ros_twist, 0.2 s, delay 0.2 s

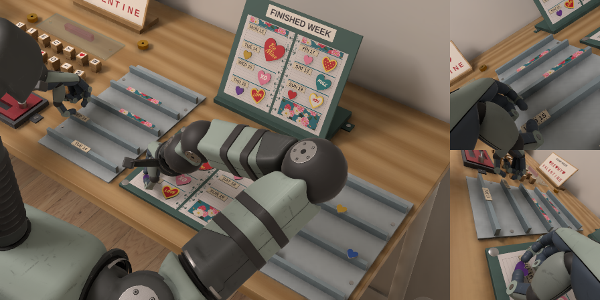R 414 29 16, -20 32 -93, 84 54 0, 7, tips 14 24 91, 15 51 92, 6 37 58, -8 35 52. L 503 252 28, -5 -37 -93, -99 14 0, 8, tips 14 -25 91, 15 -54 92, 5 -36 62, -8 -33 55. Base. Camera -338 -545 1011, 63 34 -70, 47 -88 0

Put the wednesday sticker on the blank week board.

right_twist: {linear: {x: 0.000, y: -0.008, z: 0.002}, angular: {x: 0.00, y: 0.00, z: 0.00}}
right_gripper: {position: 0.004}
right_thumb: {thumb_x: 0.000, thumb_y: 0.000, thumb_z: 0.000}
right_index: {index_x: 0.000, index_y: 0.000, index_z: 0.000}
right_middle: {middle_x: 0.000, middle_y: 0.000, middle_z: 0.000}
right_ring: {ring_x: 0.000, ring_y: 0.000, ring_z: 0.000}
left_twist: {linear: {x: 0.000, y: 0.000, z: 0.000}, angular: {x: 0.00, y: 0.00, z: 0.00}}
left_gripper: {position: 0.008}
left_thumb: {thumb_x: 0.000, thumb_y: 0.000, thumb_z: 0.000}
left_index: {index_x: 0.000, index_y: 0.000, index_z: 0.000}
left_middle: {middle_x: 0.000, middle_y: 0.000, middle_z: 0.000}
left_ring: {ring_x: 0.000, ring_y: 0.000, ring_z: 0.000}
cmd_vel: {linear: {x: 0.000, y: 0.000}, angular: {z: 0.00}}
